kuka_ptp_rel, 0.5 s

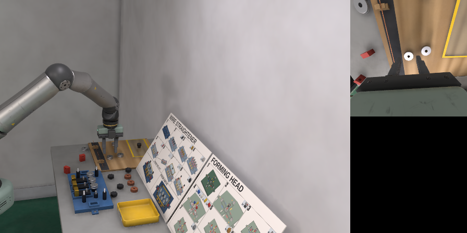R joints 54 47 36 89 -32 55 -44, 540 -287 42, 0 0 -100, 60 -80 0, 41. Torso joints 520. Base. Camera -945 -993 807, 91 25 -33, 29 -96 7

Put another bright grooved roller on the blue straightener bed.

PTP_REL {A1 -0.92, A2 2.25, A3 -1.53, A4 0.23, A5 -1.12, A6 -2.59, A7 0.67}
